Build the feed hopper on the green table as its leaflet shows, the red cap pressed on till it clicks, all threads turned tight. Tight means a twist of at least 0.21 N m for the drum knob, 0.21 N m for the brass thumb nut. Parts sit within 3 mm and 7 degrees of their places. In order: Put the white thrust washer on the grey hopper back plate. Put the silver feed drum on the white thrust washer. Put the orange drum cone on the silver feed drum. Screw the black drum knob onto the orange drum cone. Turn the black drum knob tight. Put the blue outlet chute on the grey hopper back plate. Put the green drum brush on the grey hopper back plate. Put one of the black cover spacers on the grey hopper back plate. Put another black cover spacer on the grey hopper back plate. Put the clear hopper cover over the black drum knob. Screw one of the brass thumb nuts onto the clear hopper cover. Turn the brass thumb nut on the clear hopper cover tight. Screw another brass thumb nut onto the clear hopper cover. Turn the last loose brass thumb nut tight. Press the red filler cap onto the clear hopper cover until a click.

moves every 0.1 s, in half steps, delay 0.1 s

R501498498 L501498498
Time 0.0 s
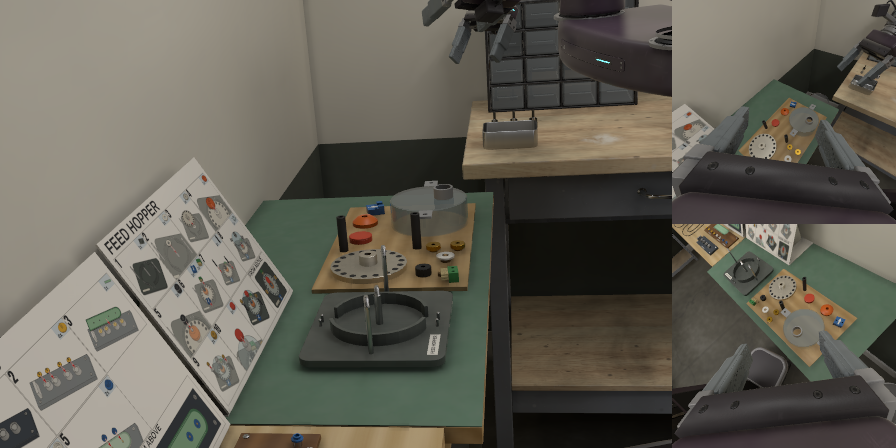C521 R562594724456573448431509572094e594484740 L543563646457550575590522536094e604475602

L495498484500496500500
L486500461500488500500
L476500433500478500500
L469500405500470500500
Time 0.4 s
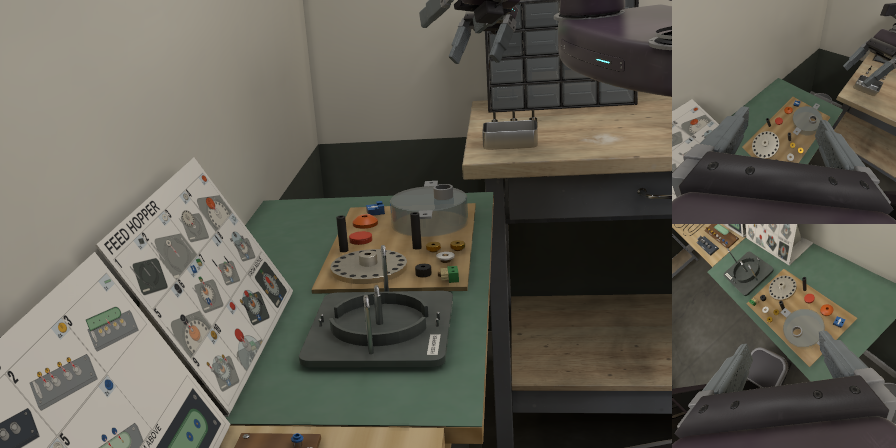C521 R562594724456573448431509572094e594484740 L541563641453551573588522541094e604475601

L466498387500466500500
L471500380500464500500
L478500378500462500500
L486500379500462500500
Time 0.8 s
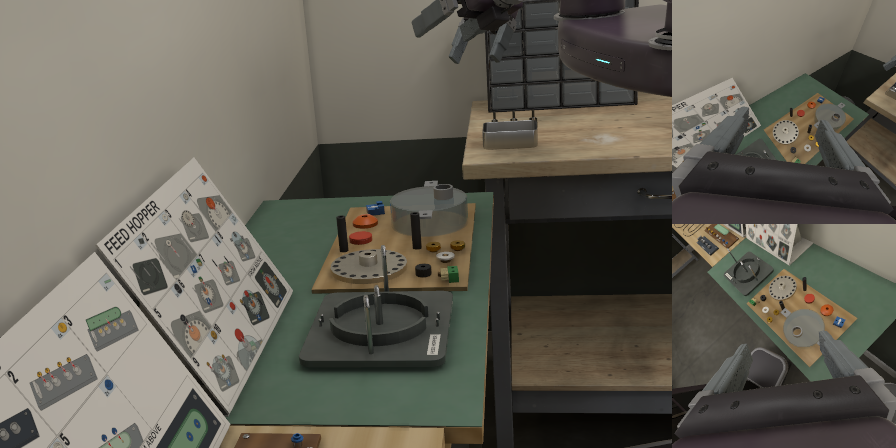C521 R562594724456573448431509572094e594484740 L534563618438550560576522561094e605475596

L495498378497462501500
L503498379498462499500
L511500379498462499500
L517500379500462500500
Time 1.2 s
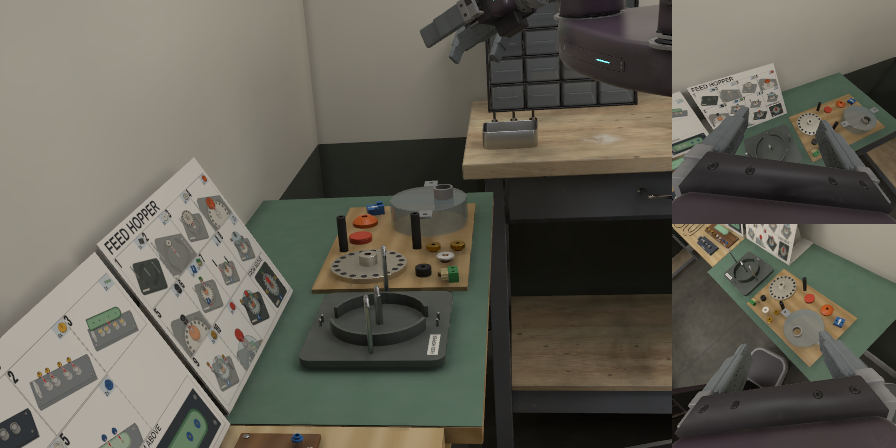C521 R562594724456573448431509572094e594484740 L534563591423550539555522580094e608475589

L526500380500462500500
L534500381498462499500
L541500385498462499500
L548500388498462499500
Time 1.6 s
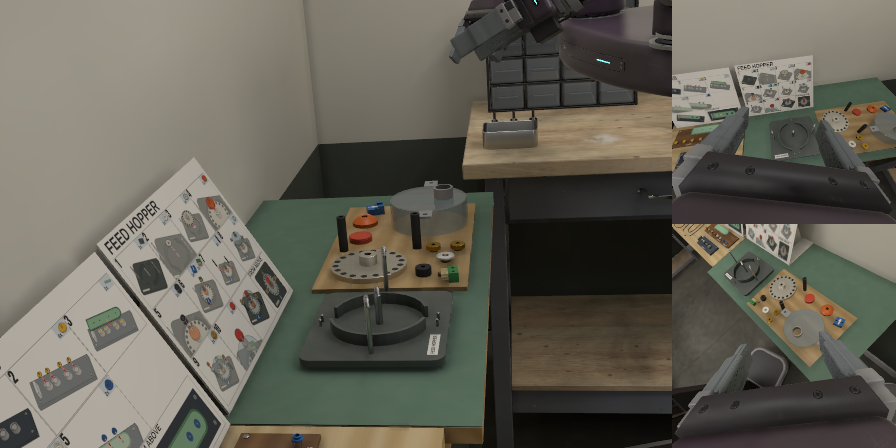C521 R562594724456573448431509572094e594484740 L539563570416550521536522591094e612476585

L547500404500466500500
L539500427500472500500
L526500454498482499500
hold
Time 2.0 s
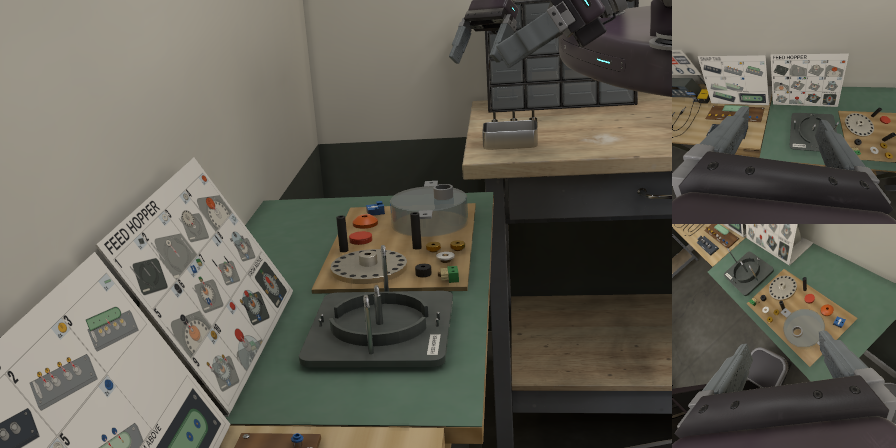C521 R562594724456573448431509572094e594484740 L549563551413550502515522596094e616476582

hold
hold
hold
R503500497500498500500
R506500489502490501500
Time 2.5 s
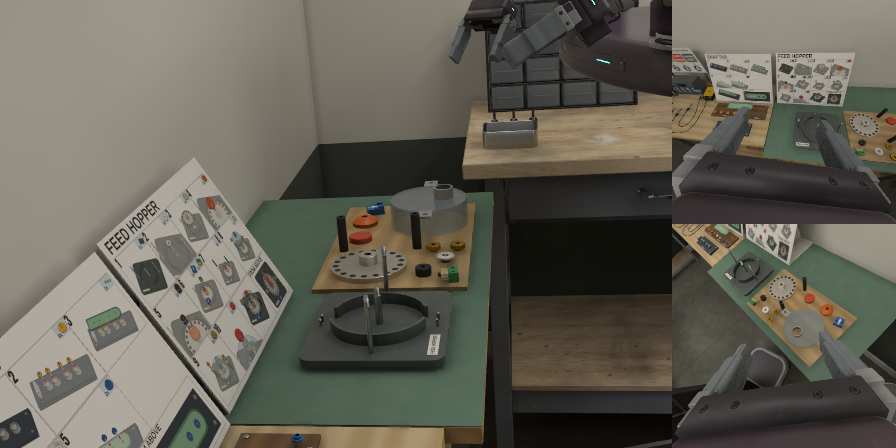C521 R562594724456573448431509571094e594484740 L549563551414550501514523596094e617476582

R512500477504476501500
R521500463508458503500
R533502452509440503500
R546504446509424503500
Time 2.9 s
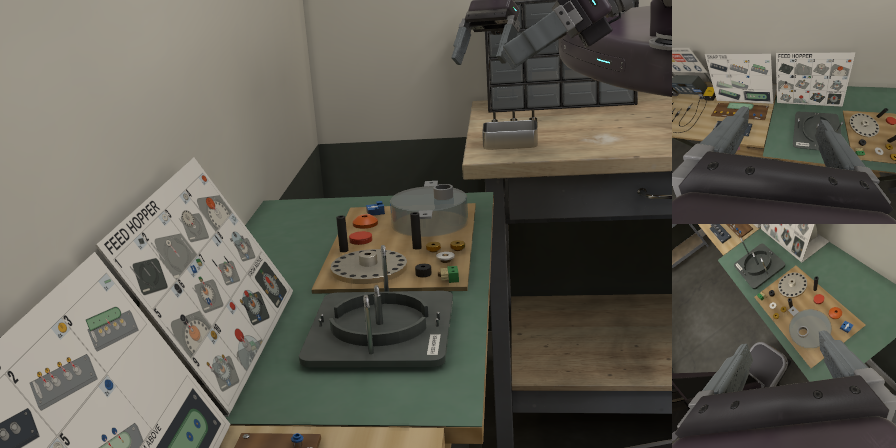C521 R564594719464574444420506559094e592483738 L549563551414550500514523596094e617476582

R558504448511410504500e471494467
R572504455511396506500e469494460 Le497496495
R584506471509386505500e468496458
R587506491506378502500e465500454 Le499496497
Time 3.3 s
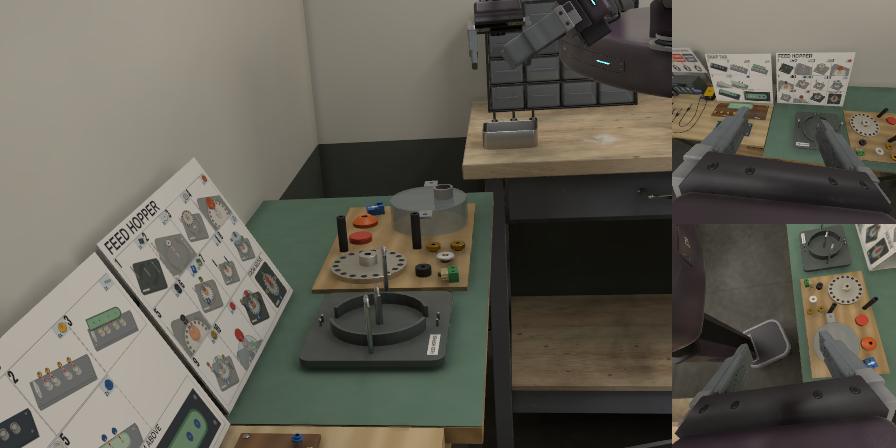C521 R578595708505579439400499491094e585482730 L549563551414551500514523596094e616475582

R585506516505372497500
R574502542506370496500
R557502563507370492500
R532500580506370489500
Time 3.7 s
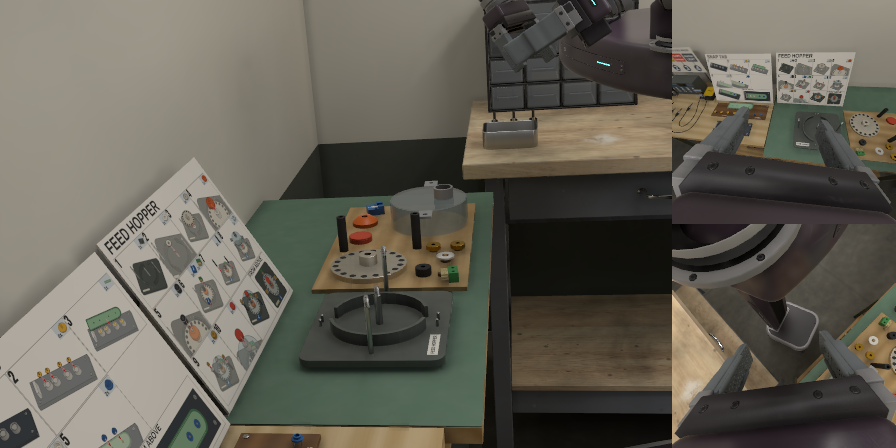C521 R592596711545581462436500423094e579482723 L549564551414551500514523596094e616475582

R504498588506370489500
R470498589505372491500
R442498579507376492500
R418496563507382492500
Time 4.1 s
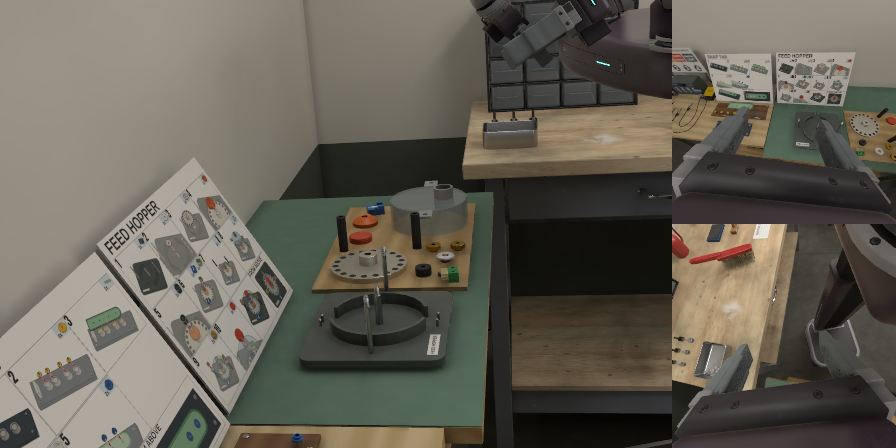C521 R594596729560578517523503403094e573484713 L549564551414550500514523596094e616475582

R403496543506388494500
R396498522504396495500
R398500503503406497500
R406502490503420497500
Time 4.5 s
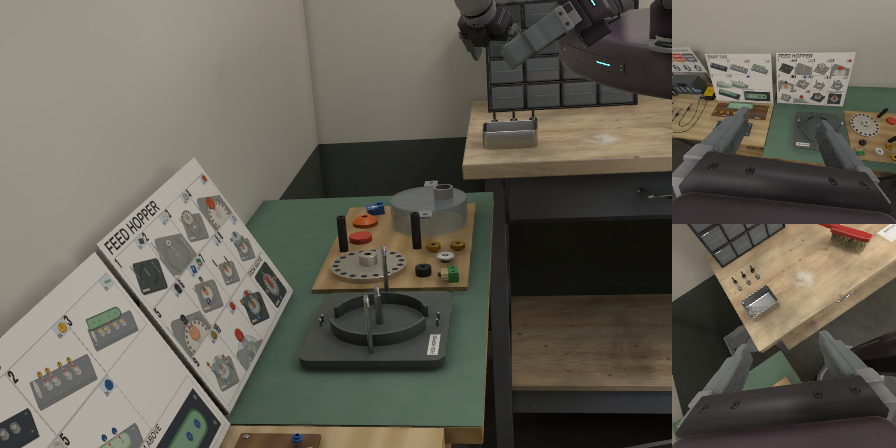C521 R575596738533574558586502449094e569485702 L549564551414551500514523596094e616475582

R420502481501434496500 L502498501
R436502478501446498500e494502475
R454500480500460500500
R473500487500476500500
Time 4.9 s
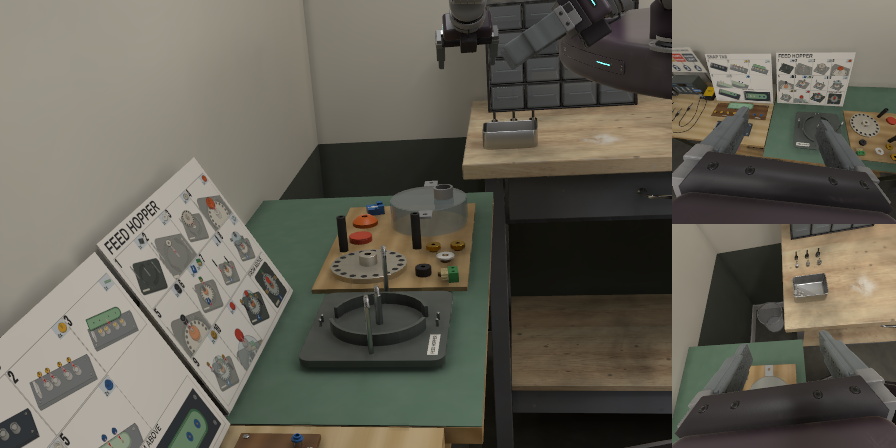C521 R558597735503573568600500496094e568486695 L549564551414550500514523596094e616475581

R489500494
hold
R502500501499498502500
hold
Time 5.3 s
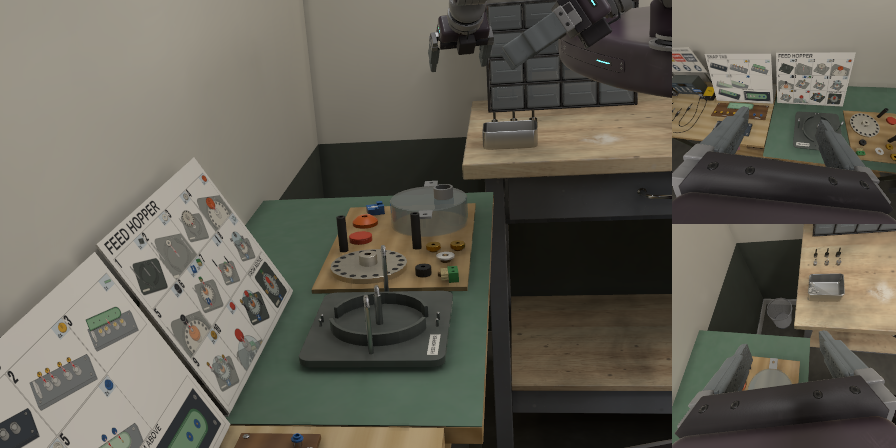C521 R555597733496573568600500507094e568486694 L549564551414550501514523596094e616475581

R502498501500500500500
B502504500
B506513500
B510524500
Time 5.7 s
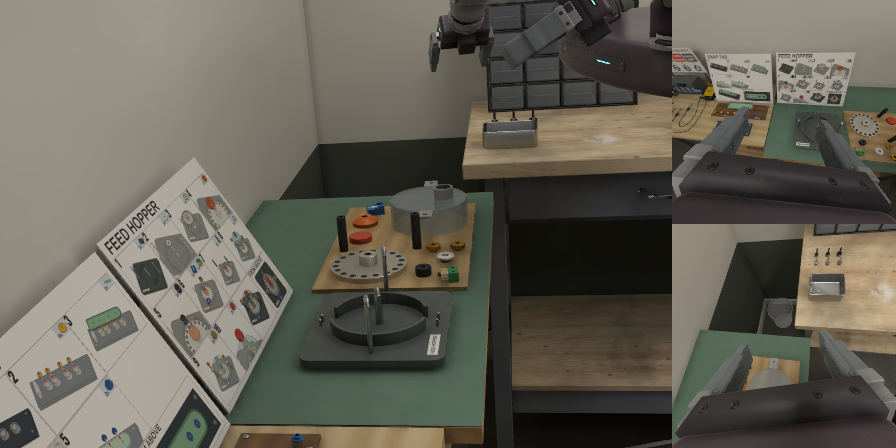C521 R555597733495573568600500507094e568486693 L549563551414550500514523596094e616475581

B515535501
B519544501
B522552501
B525558501
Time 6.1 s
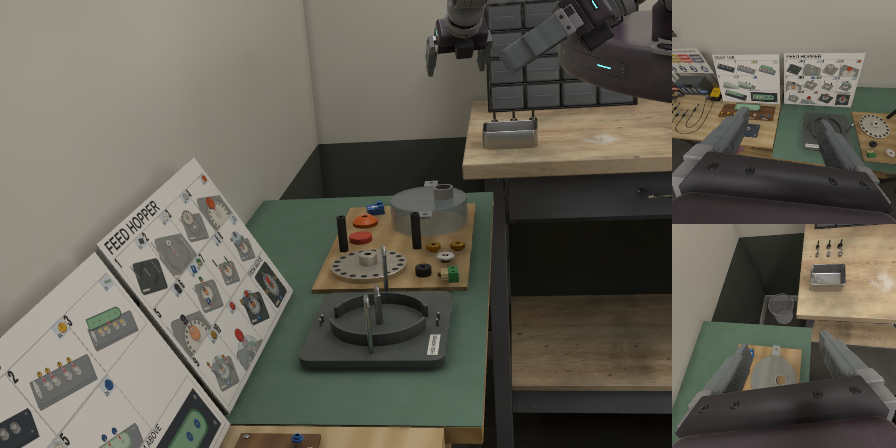C521 R551597719495573568600500507094e565486679 L546563537414550500513523596094e612475566

B527561501
B527563501
B527562501
B526560501
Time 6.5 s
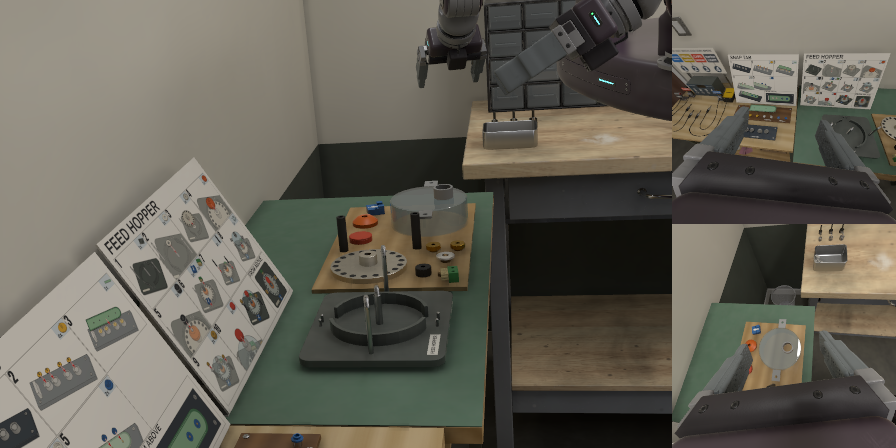C521 R543597688495573568600500508094e556486646 L538564506414551500513523596094e604475533

B524555501
B520549501
L504496506500500500500 B517540501
B513530501
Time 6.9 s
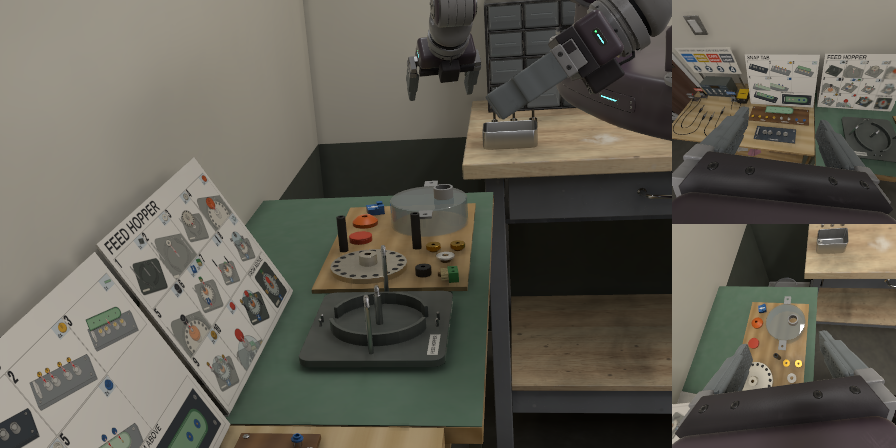C521 R537597664495573568600500508094e551486624 L532564481414551500513522597094e599475512

L503494509 B509519500
B504509500
hold
hold
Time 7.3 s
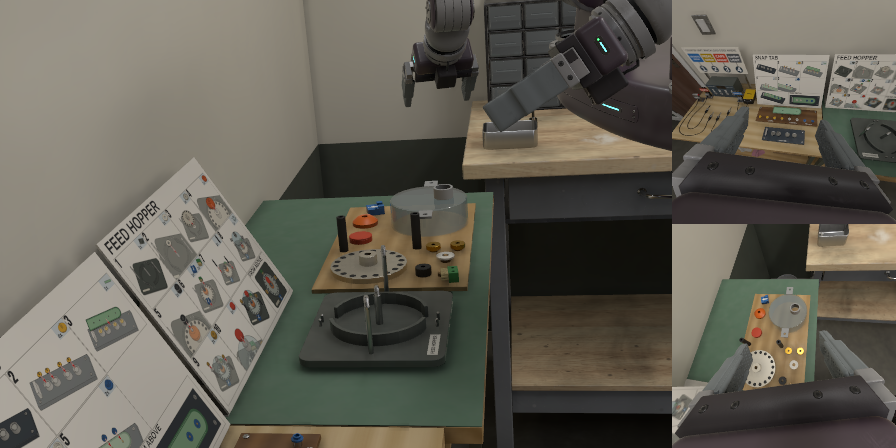C521 R535597657495573568600500508094e549486618 L531564474414551500513522597094e598475506

hold
hold
hold
hold
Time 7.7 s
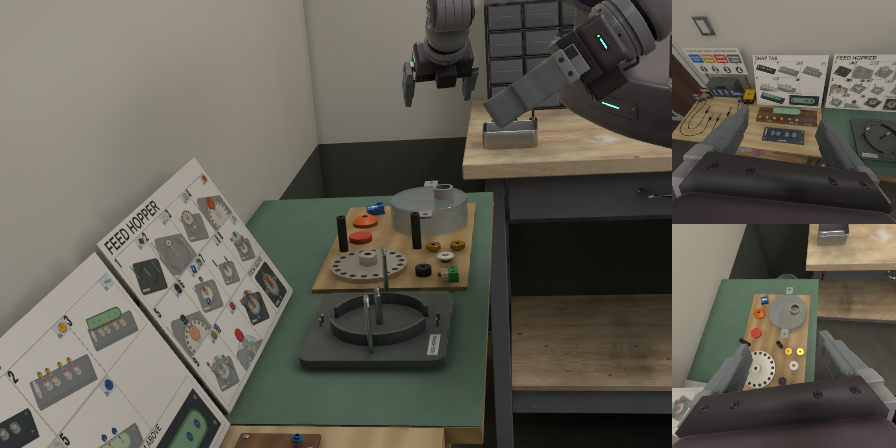C521 R535597658495573568600500508094e549486618 L531563475414551500513522597094e598475506

hold
hold
hold
R502506501e500508500 L502506501e500508500
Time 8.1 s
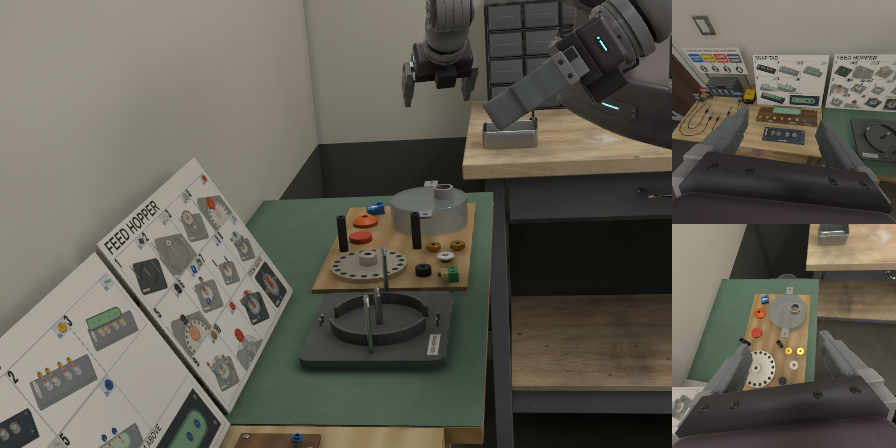C521 R535597657495573568600500508094e549486618 L531563475414551500513522597094e598475506

R502520501e500522500 L502520501e500522500
R502536501e500536500 L502534501e500536500
R502546501e496546499 L502546501e497544497
R502552501e492552499 L500552500e496550492
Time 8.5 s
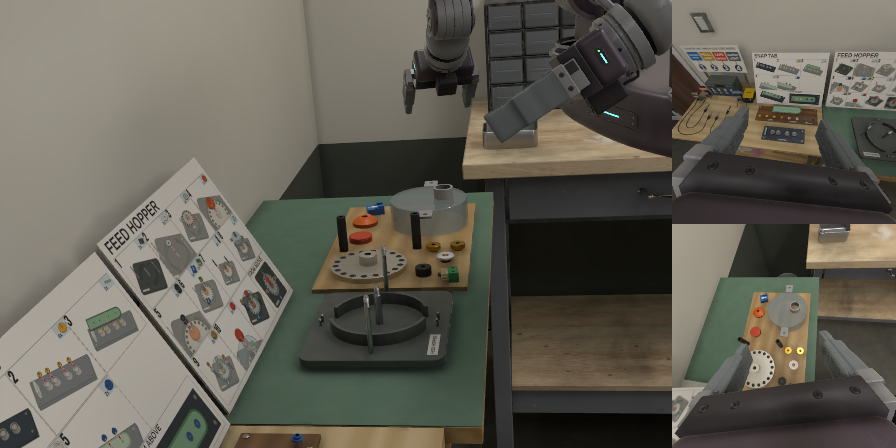C521 R535601657495573568600500508094e549490618 L531568475414551500513522597094e598479506

R500552500e494552500 L500552500e497550495
R500548500e500550500 L501548503e498548499
R502546501e502546501 L503546503e500546500
R501544503e500546500 L504544501e500546500
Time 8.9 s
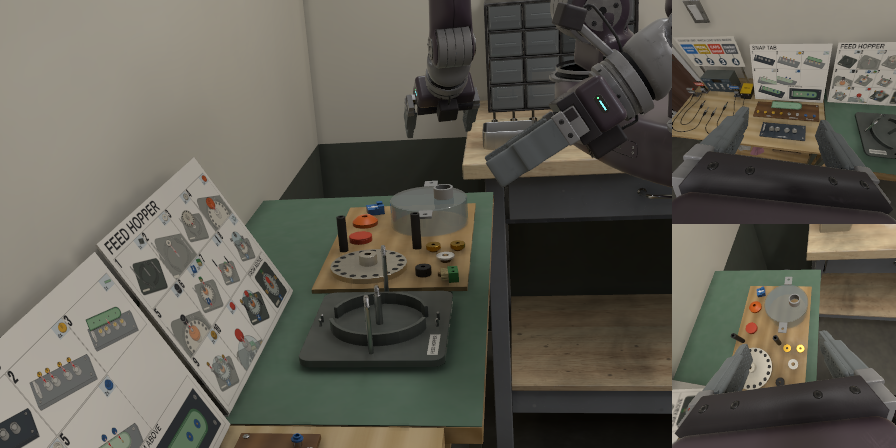C521 R535613657495573568600500508094e548504618 L531580475414551500513522597094e597492505

R501544503e500544500 L502542501e500546500
R502542501e502544501 L500542500e501544503
R502542501e503544499 L501542503e501544503
R502538501e506540500 L502538501e503542505
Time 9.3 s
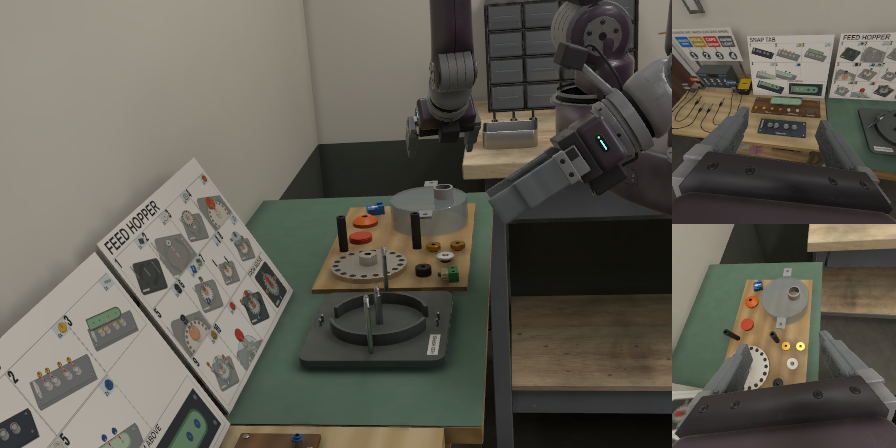C521 R535622658495573568600500508094e548511618 L531588475414551500513522597094e597499505

R502526501e510530501 L502526501e505534510
R502512501e508514501 L502510501
hold
hold
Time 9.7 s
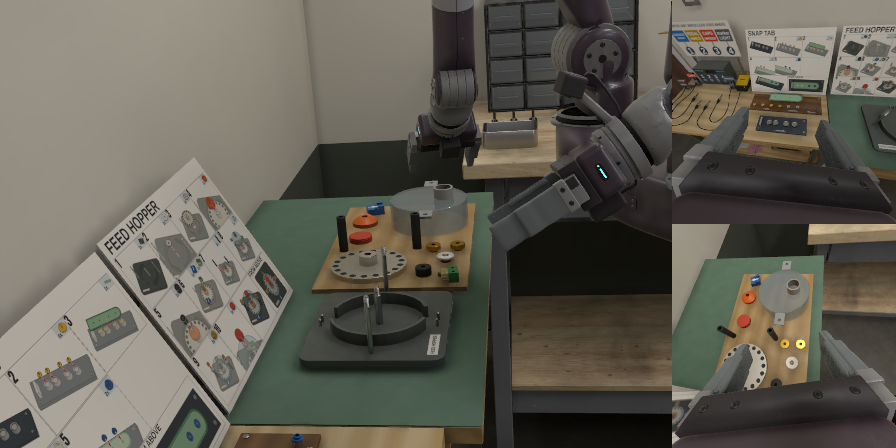C521 R535627657495573568600500508094e550517618 L531594475414551500513522597094e598506506

hold
hold
R502492501500500500460
R502492501500500500460
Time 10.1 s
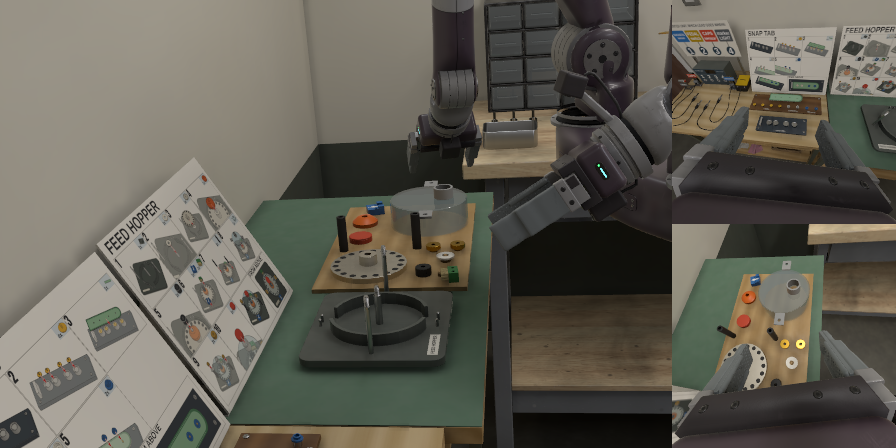C521 R535627657495573568600500508094e550516618 L531594475414551500513522597094e598506506

R499518502500500500460
R499550502500500500490
R499580502
R497596501
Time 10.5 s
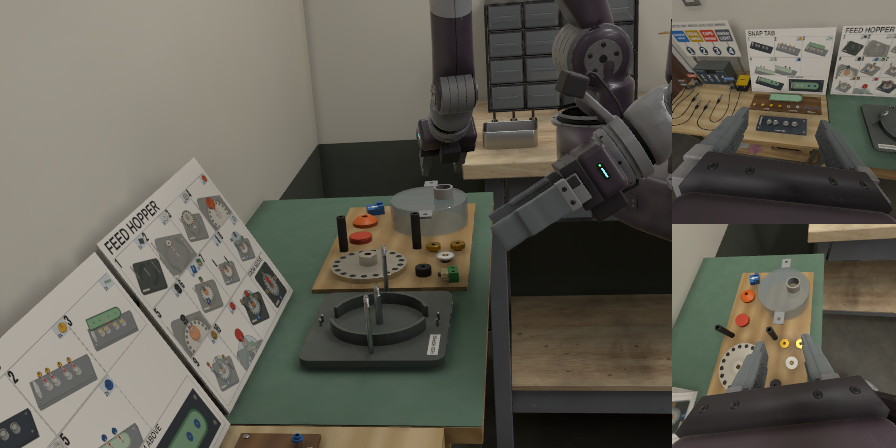C521 R535633658495573568600500508048e543525618 L531594475414551500513522597094e598506506

R497600501
R500596500
R503578499
R503554499
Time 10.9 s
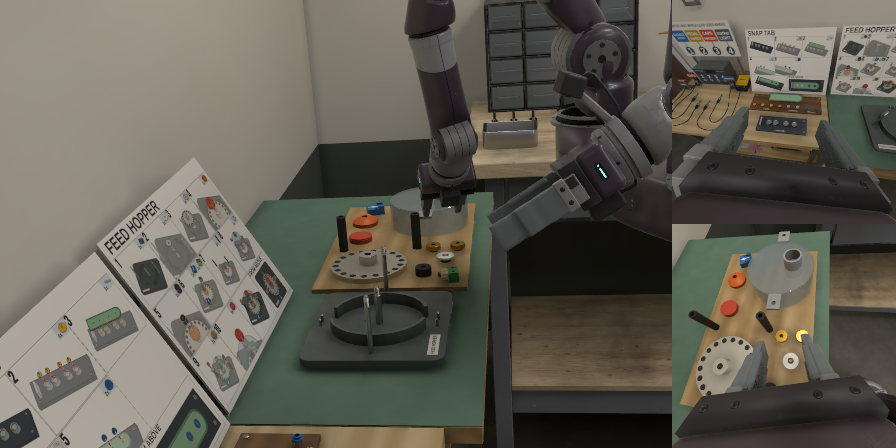C521 R535654658496573569600499508048e532544617 L531594475414551500513522597094e598506506

R500528500
R502512501
R502502501
hold
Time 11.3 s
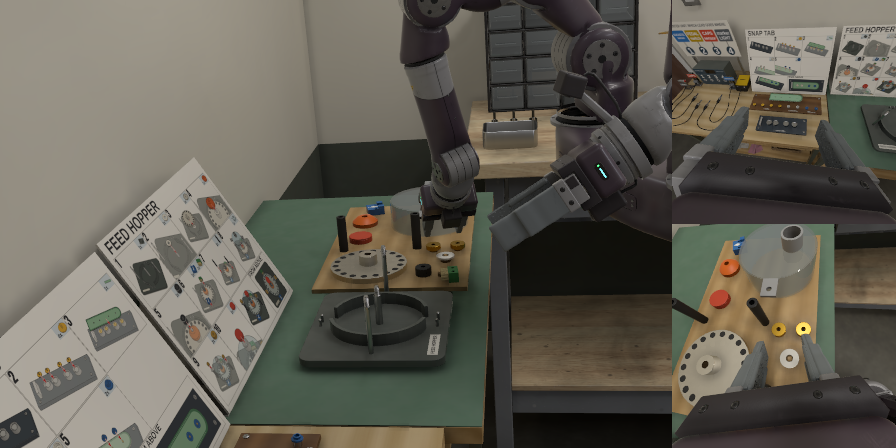C521 R535659658495573568600499508048e531548617 L531594475414551500513522597094e598506506

hold
hold
hold
R502498501
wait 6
R504512501
R503528503
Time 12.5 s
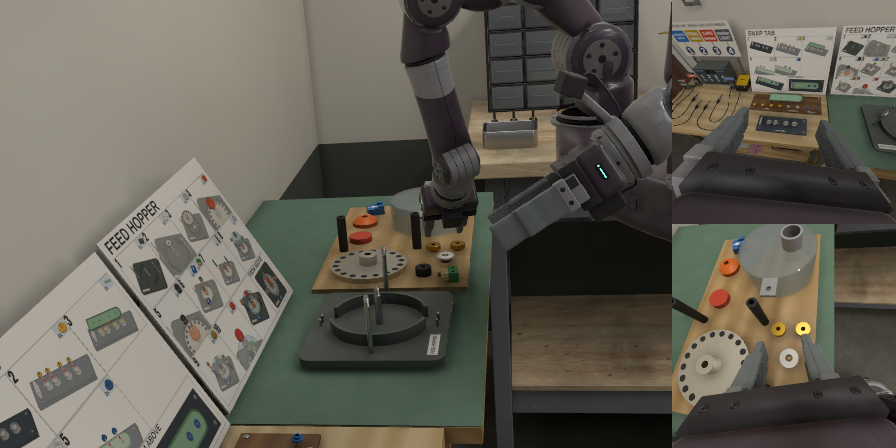C521 R535659658495573568600500508048e531549617 L531594475414551500513522597094e598506506

R503542503499500502500
R504544501
R502536501
R502526501
